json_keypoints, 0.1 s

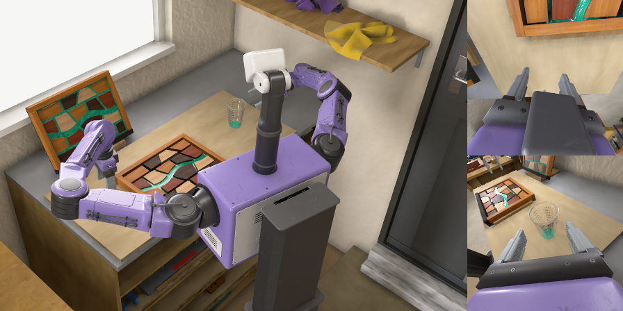R 616 -396 128, 27 86 -43, 96 -30 0, 80. L 510 279 100, 0 0 -100, -100 0 0, 63. Base. Camera -855 772 1457, 61 -45 -65, -56 -83 5
{"right": {"points": [583.8, -499.5, 178.7, 568.0, -381.0, 127.7, 663.9, -410.7, 127.6]}, "left": {"points": [509.6, 279.1, 219.9, 468.7, 279.3, 99.7, 551.4, 279.3, 100.0]}, "base": [0.0, 0.0, 0.000]}

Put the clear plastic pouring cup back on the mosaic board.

{"right": {"points": [582.2, -507.3, 191.1, 566.0, -388.7, 140.1, 662.0, -418.2, 140.0]}, "left": {"points": [509.5, 279.2, 219.8, 468.6, 279.4, 99.7, 551.2, 279.4, 99.9]}}
